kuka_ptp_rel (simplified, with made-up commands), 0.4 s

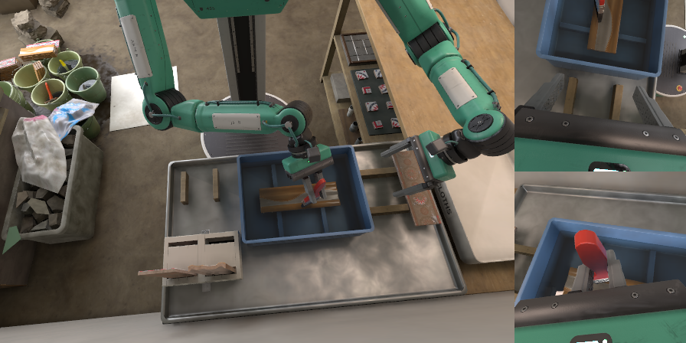R joints 41 -1 -65 91 1 -75 49, 612 164 914, 70 26 -67, 36 -93 1, 19. L joints 27 44 -13 91 82 -99 110, 574 359 936, 1 -56 -83, -100 -1 0, 100. Torso joints 698. Base. Camera 815 12 1570, -40 0 -92, 7 100 -3

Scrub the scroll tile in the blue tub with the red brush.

R: PTP_REL {A1 1.18, A2 -8.58, A3 -0.90, A4 -9.43, A5 -2.75, A6 1.17, A7 1.32}
R: GRIP(0.0)
L: PTP_REL {A1 0.04, A2 -0.04, A3 -0.07, A4 0.20, A5 -0.08, A6 -0.02, A7 0.23}
